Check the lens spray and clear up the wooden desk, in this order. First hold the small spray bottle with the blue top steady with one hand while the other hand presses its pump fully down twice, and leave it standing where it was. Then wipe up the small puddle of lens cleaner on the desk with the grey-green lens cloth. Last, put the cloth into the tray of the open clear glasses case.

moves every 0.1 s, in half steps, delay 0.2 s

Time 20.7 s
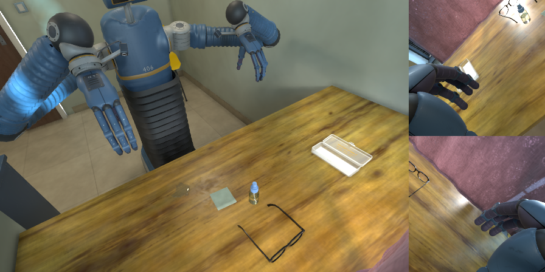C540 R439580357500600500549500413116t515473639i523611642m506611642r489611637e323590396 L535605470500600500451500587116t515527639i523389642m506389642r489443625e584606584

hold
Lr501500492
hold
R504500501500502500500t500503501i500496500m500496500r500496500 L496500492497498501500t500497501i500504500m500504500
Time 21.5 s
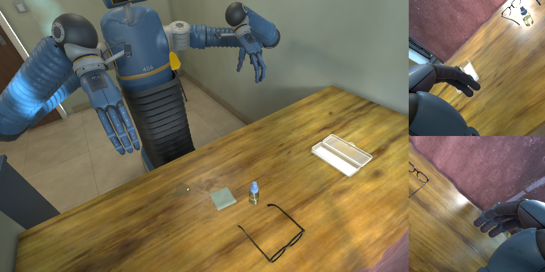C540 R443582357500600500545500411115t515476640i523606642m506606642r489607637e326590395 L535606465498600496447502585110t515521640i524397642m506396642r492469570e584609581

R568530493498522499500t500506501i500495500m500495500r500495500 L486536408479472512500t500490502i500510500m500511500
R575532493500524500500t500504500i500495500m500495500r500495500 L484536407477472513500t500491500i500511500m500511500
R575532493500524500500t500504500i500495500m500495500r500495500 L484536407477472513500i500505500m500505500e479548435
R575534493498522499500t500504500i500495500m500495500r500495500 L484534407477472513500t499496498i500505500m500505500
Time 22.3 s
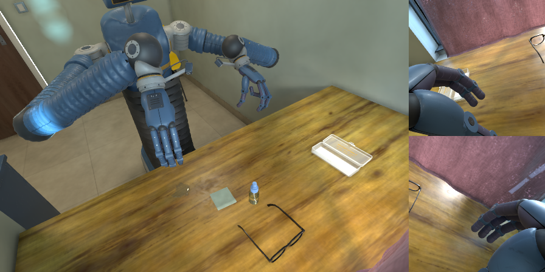C540 R473596353502600501515500401091t515487643i523593642m506593642r490594637e355592394 L529622424487592463418511556073t515503643i524415642m506415642r492469570e576628553

R575532493498524499500t500505498i500495500m500495500r500495500e578478510 L484536407477472513500t500501498r500500501e457550432
R575530493498522499500t500505498i500495500m500495500r500495500e580482514 L481536407477472513500e453552431
R573534492499522497500i500495500m500495500r500495500e585492517 L482538405477472513500t500499500e445556428
R573532492499524497500t500505500i500495500m500495500r500495500e586482520 L482536403478472511500e440552428
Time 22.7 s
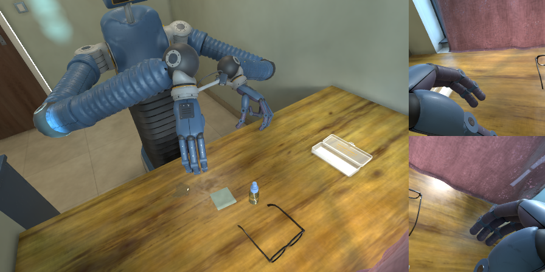C540 R489604352502600500498500400081t515490642i523586642m506587642r490587637e372589396 L527630404488583446407510536074t515505642i524416642m506417642r491469571e567638539

R572532494498524499500t500505501i500495500m500495500r500495500e590482525 L481536404478472511500t500498500e438550428
R569530494498522499500t500505501i500495500m500495500r500495500e590494528 L480536409478472511500t500498500e435546431
R562528494498518499500t500504501i500495500m500495500r500495500e583488528 L482538413478472511500t500501500e433544435
R549518495499516497500t500505501i500495500m500495500r500495500e567482526 L484528424479476510500t500496501i500502500m500502500r500500499e441534445
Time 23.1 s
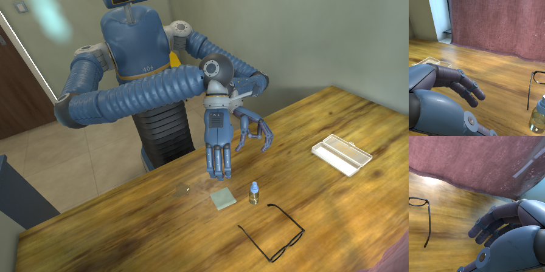C540 R505612350502600500481500402068t515497642i523580642m506580642r490581637e389586401 L524638383493573432401505515072t515503642i524416642m506417642r492469571e555648525

R534512497499512497500t500505501i500495500m500495500r500495500 L487520445485482507500t500498500i500499500m500499500r500500499
R520506499498508499500i500495500m500495500r500495500 L493508468491490503500i500499500r499500500
Rt500504500i500495500m500495500r500495500 L495502487i500499500r500500501
Rt500504500i500495500m500495500r500495500
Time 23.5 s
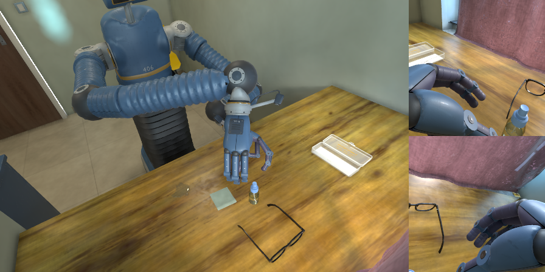C540 R514616349503600500473500404056t515502643i523573642m506574642r490574637e399583405 L522643370499565424400500502070t515501643i524416642m506416642r491469570e546653516

R496496502t500505501i500495500m500495500r500495500 L497496501500500500500
Rt500505501i500495500m500495500r500495500 Lt500501500
Rt500505500i500495500m500495500r500495500
Rt500504500i500495500m500495500r500495500
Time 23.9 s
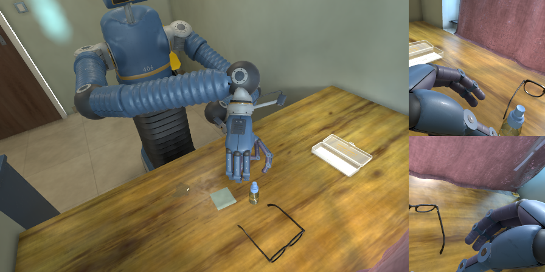C540 R514616349503600499472500404044t515508644i523566642m506567642r490567637e399583405 L522643369499564423400500502070t515501643i524416642m506416642r491468571e546653515

R496494502t500504500i500495500m500495500r500495500 L498492503
R495492504t500505500i500495500m500495500r500495500
Rt500505500i500495500m500495500r500495500
Rt500505500i500495500m500495500r500495500
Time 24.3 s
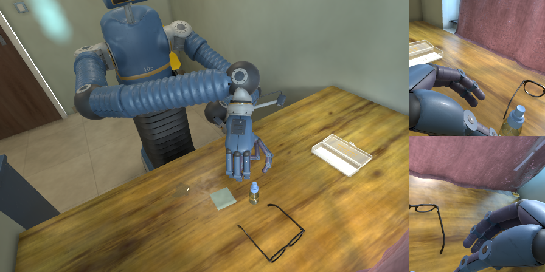C540 R514616349503600499472500404031t515514644i523560642m506561642r490561637e399582405 L522643370499564423400500502071t515502643i524416642m506416642r491468571e546653516

Rt500505500i500495500m500495500r500495500 L497496501
Rt499505500i500495500m500495500r500495500
Rt499505500i500495500m500495500r500495500
R497496501t500505500i500495500m500495500r500495500
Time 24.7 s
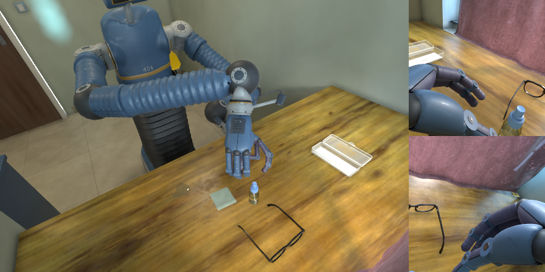C540 R514616349503600499472500404018t515521644i523553642m506554642r490554637e399582405 L522643370499564423400500502071t515502643i524416642m506416642r491468571e546653515

Rt500505500i500495500m500495500r500495500
Rt500505500i500495500m500495500r500495500
Rt500505500m500496500
Rt500504500
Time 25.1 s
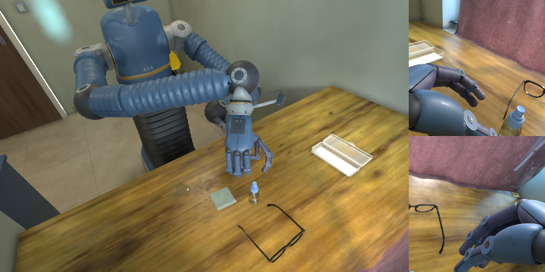C540 R514616349503600499472500404005t515527644i523547642m506548642r490548638e399582405 L522643370499564423400500502071t515502643i524416642m506416642r491468571e546653515

Rt500504500 L497498498t500498500i500502500m500502500
R501500503t500504499 L496506488t500496501i500505500m500505500
R504504505 L497516476t500495501i500505500
R507508507t500504499 L497526466t500495501i500505500m500505500
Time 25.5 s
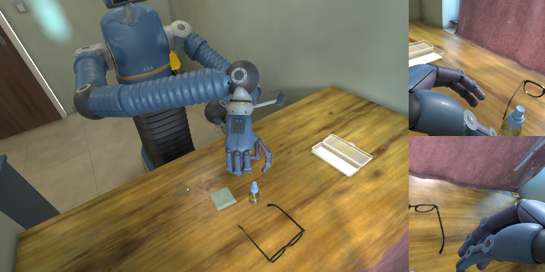C540 R514616349503600499472500404000t515532644i523545642m506545642r490546637e399583405 L522643369499564423400500502067t515500643i524418642m506418642r491468571e545654515

R509508508t500505500 L496532463t500496500i500505500m500505500e479504478
R510512510t500503500i500497499m500499499 L496534461t500496500i500505500m500505500e477504477
R510514510t500504500 L494530462t500496500i500505500m501505500e475504476
R512516511 L495526468t500495500i500505500m501505500e477506477
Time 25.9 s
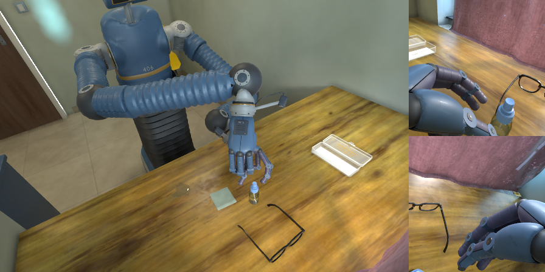C540 R516618351503600499472500404000t515535644i523546643m506545642r490546637e401584406 L522650361499564424400500502054t515494644i524425642m506425642r491468571e541654511

R513514509i499498499 L497518476t500495500i500505500m500505500e482504483
R515514510 L496506488t500495500i500505500m500505500
R514512512 Lt499495500i500505500m500505500
R512512511 Lt499495500i500505500m500505500
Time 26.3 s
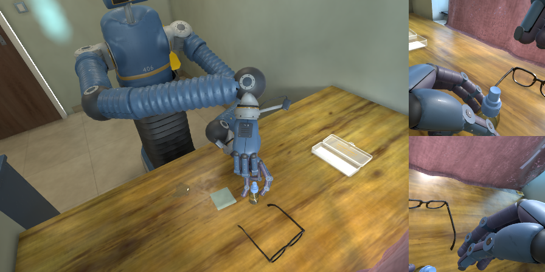C540 R519622352503600499472500404000t514535644i523545642m506545642r490546637e404586407 L521655355499564423400500502040t515486644i524431642m506431642r491468571e538655508

R510510507 L499496502t499500500i500505500m500501500
R507506505 Lt500497500i500502499m500502499r500500499
R502504504 Lt501491501i499503499m500504498r500500497
R499500504 Lt501486501i499504498m500506498r500500496
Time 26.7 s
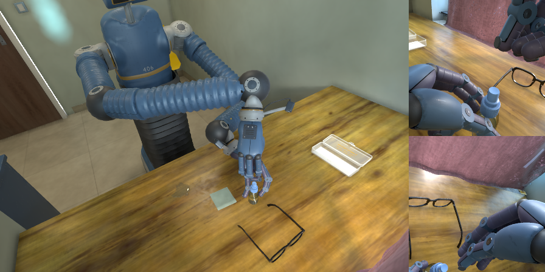C540 R522625354503600499472500404000t514535644i523545642m506545642r490546637e406587408 L521655355499564423400500502036t514485644i524435643m507433642r491468571e538655508

Li499505498r500500496
Li499507498m499506498r500500496
Lr500499496
R497496501 Lt501493500i499506498m500505498r500499496
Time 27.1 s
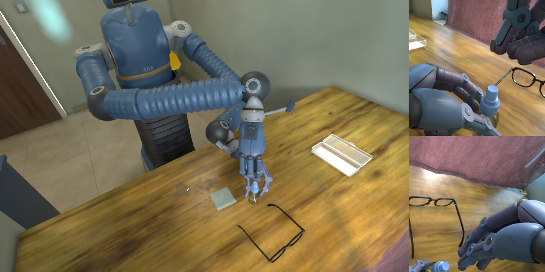C540 R522626354503600499472500404000t514535644i523545642m506545642r490546637e407587408 L522655356499564423400500502032t515481645i524434642m506434642r492468566e538655508

R497506501 Lr500499497
R499520502 Li499505499r500499497
R499536502 Lm500504499r500499497
R499544502
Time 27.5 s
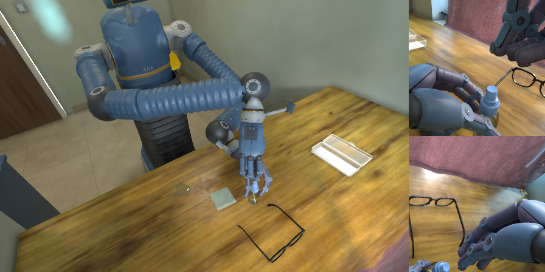C540 R522628354503600499472500404000t514535644i523545642m506545642r490546637e407588408 L522655356499564423400500502033t515482645i524434642m506434642r491467561e538655508

R499542502 Lt500492501r499498498
R499532502
R496524502
R496524502
